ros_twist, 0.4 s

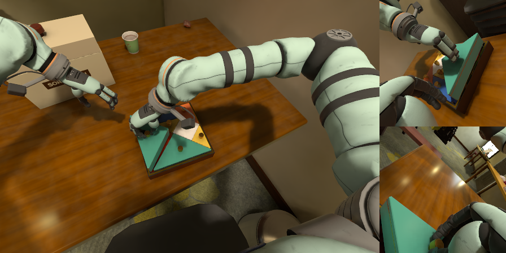R 408 7 101, 1 0 -100, 4 100 0, 9, tips 12 28 105, 18 50 106, 3 49 105. L 517 120 128, 0 -1 -100, 29 96 0, 55, tips 13 -5 104, 18 -73 105, 3 -73 106. Base. Head -16 49. Camera 171 -22 524, 47 -19 -86, -28 -96 6

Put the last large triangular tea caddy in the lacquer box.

right_twist: {linear: {x: 0.003, y: -0.007, z: -0.001}, angular: {x: 0.02, y: 0.01, z: -0.03}}
right_gripper: {position: 0.000}
right_thumb: {thumb_x: 0.002, thumb_y: 0.002, thumb_z: 0.000}
right_index: {index_x: 0.000, index_y: 0.000, index_z: 0.000}
right_middle: {middle_x: 0.002, middle_y: -0.003, middle_z: 0.000}
left_twist: {linear: {x: 0.000, y: 0.000, z: 0.000}, angular: {x: 0.00, y: 0.00, z: 0.00}}
left_gripper: {position: 0.055}
left_thumb: {thumb_x: 0.000, thumb_y: 0.000, thumb_z: 0.000}
left_index: {index_x: 0.000, index_y: 0.000, index_z: 0.000}
left_middle: {middle_x: 0.000, middle_y: 0.000, middle_z: 0.000}
cmd_vel: {linear: {x: 0.000, y: 0.000}, angular: {z: 0.000}}
head: {pan: 0.00, tilt: 0.00}
